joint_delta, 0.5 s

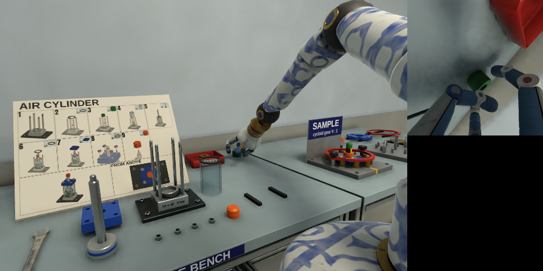R joints 39 57 25 82 -37 3 8, 734 -237 865, 70 -7 -72, 71 -6 70, 52, tips 0 26 110, 33 19 147, -33 18 147. Torso joints 528. Base. Camera 25 334 1126, 85 -49 -20, -51 -86 -4

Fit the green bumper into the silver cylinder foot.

R500500500500500500500492t500500501i494497501m506497501 B500500500
